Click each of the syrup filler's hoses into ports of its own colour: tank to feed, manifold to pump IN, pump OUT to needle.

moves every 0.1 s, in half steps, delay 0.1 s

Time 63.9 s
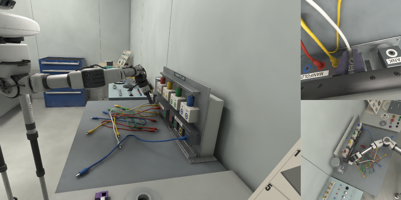C519 R505601519541591510477500597013e439545433

R512502503
R515502503500500497500
R518500504502500496500
R519500505
R521500504502500496500
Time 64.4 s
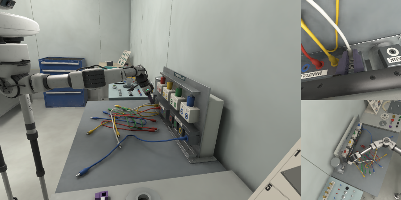C519 R507601520541591509477500597012e439545435

R525500506502500493500e499496506
R528500507
R532500506503498490500
R536500508504498489500
R539500508505500486500
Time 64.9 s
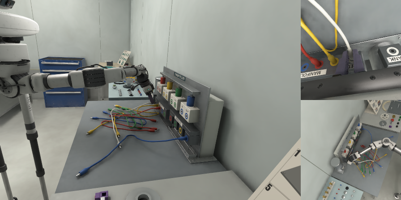C519 R508601520541591509477501597013e439545437

R538500506505500486500
R501504502501500502500
hold
hold
hold
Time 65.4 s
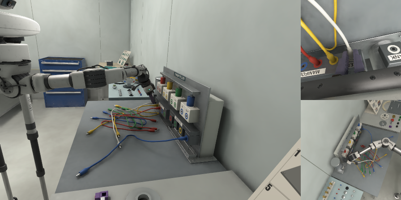C519 R509601520541591509477500597013e439545437

hold
hold
R496504501498498504500
R493504500498498507500
R491504502499500508500
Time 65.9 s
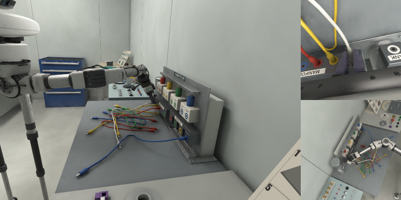C519 R509601520540591509477501597013e439546437

hold
hold
R500500500500500500500
hold
hold
hold
R500500500500500500512
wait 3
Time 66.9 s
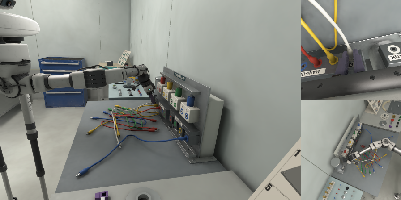C519 R509601520539592509477500597013e439546437

hold
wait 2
R494498499500500503500
R487496500498500504500
R484486495
R484476489500502500500
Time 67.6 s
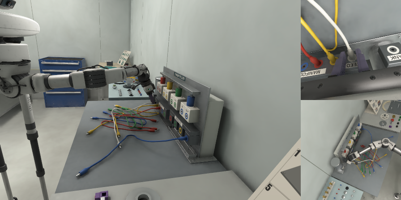C519 R508601520538592508477500597025e439545437

R481470472500510500500
R474470457500516500500
R470474435499524498500e489472443
R466480416499532498500e485468434
R463490395499540498500e480468425
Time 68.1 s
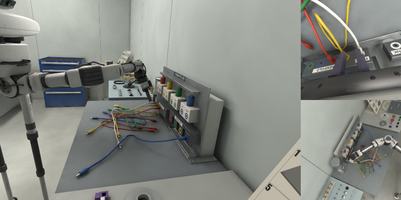C519 R502594511539592504488501599025e438540428

R463498382500546500500e475476418
R461504374497550500500e471482416
R460508372497550500500e468486419
R458508373499550498500e464486420
R459506370499550498500e460488422
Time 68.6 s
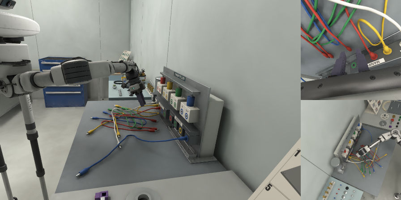C519 R492593482539591488527501596025e431534407

R459506370497552500500e456486426
R460506372497552500500e454490430
R460508372497550500500e451492432
R460506372497550500500e449496433
R461510376497548500500e447496437
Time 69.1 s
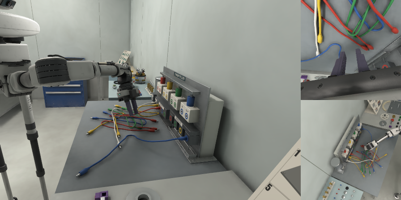C519 R482594449531591471566502575025e419532388

R462514381499548498500e446498443
R464518394497542500500e451498452
R469520410497536500500
R478522431497528500500
R484522449500520500500
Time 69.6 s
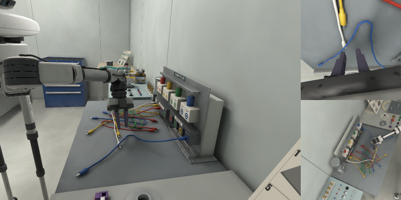C519 R473598420518590460590502544025e406531374

R490518470500512500500
R496514485
R499508496
R500504500
hold
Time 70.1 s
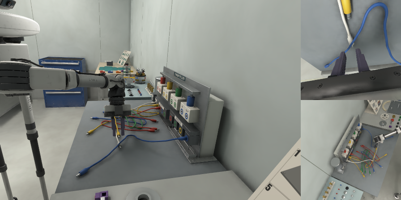C519 R470602412514590458594502534025e403534370

hold
R499502506
R497506512503500500500
R494512525504500502500
R491518534506500501500e513508507
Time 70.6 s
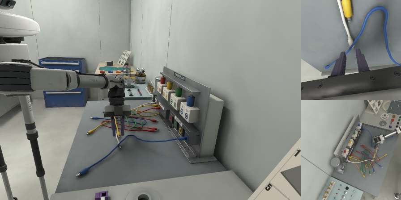C519 R470603414513590459594502534025e404535370

R489522539506500501500e513508507
R488522534507500500500e512514506
R492522526506500501500e511516504
R495524516e508510504
R498524507501500502500e507512502
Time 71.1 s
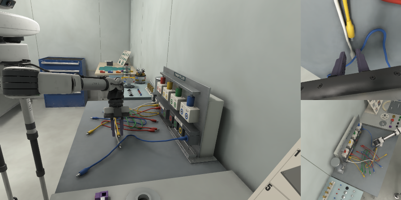C519 R467609423513592464594500534025e407538372

R500522503e504514499
R502516499e502510499
R500512497
R504506489
R509502478
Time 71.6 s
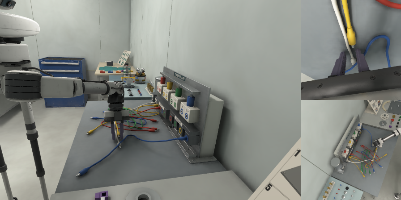C519 R467613423512592464594501534025e408540372

R511500469
R512500466
R512500466
R510500470
R507498482
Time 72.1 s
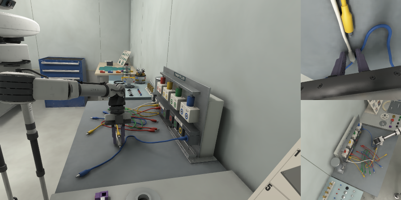C519 R470613415512592464594501534025e405541370

hold
R500500500
R500500500500500500475
R500500500
hold
hold
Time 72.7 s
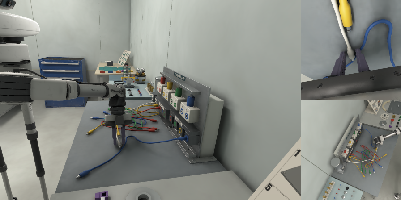C519 R471613413512593464594501534021e404541369

hold
hold
hold
hold
hold
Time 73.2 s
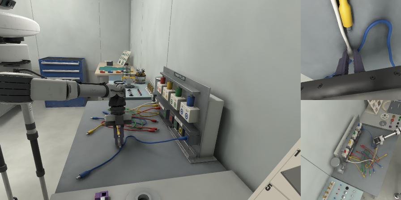C519 R471613413512592464594501534012e404541369

hold
R500494500e498488501
R498488501
R496476505500498500500
R492466509500496500500
R480454520500492500500
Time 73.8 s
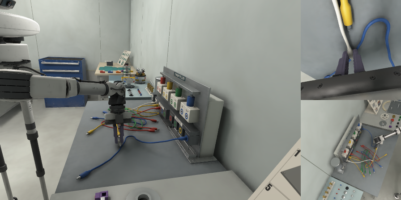C519 R470611414513592464594501535012e403539369

R468448534500488500500
R456452554500480500500e492466506
R445460573501474502500
R437470589501468502500
R437478601501464502500
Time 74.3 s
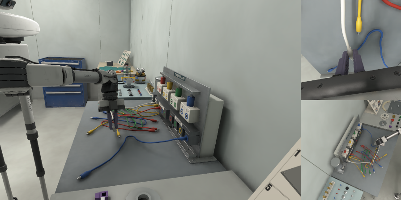C519 R461599425518593467588500548012e401532370

R442488612500460503500e543488540
R454496621500458503500e557484557
R467500628501458502500
R481498630503458500500
R498496632501456502500e570502588
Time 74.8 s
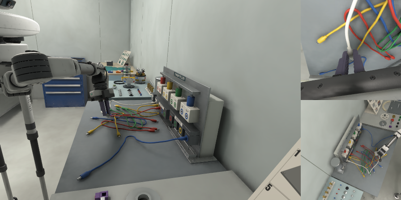C519 R448595454528593475566501575012e413528382

R511496633501456502500e564500597
R527498633500458500500e559504596
R538498629502460499500e550512595
R550498625503462500500e542514591
R559496623503462500500e535516589
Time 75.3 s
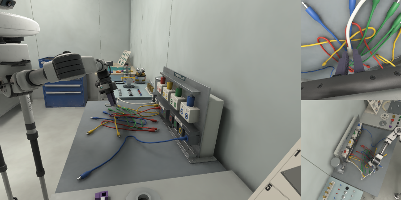C519 R451595488535593487533501594012e429530406

R568498619503464500500e530518588
R576498616502466499500e524520587
R583496608502468499500e520522588
R586496606503468500500e516524586
R588498599503470500500e510524586
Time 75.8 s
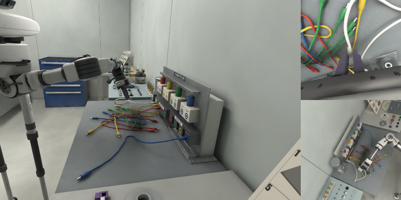C519 R468594519536593498503501600012e437534430

R588500592502474499500e506526586
R580506578502478499500e502526582
R569510561502482499500
R556518543502488499500
R543522527502494499500
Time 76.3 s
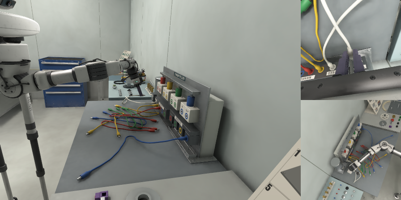C519 R488596541535593507481500598012e438541452

R531522514
R520520503
R510516500
R506510501500500500500
R503504500
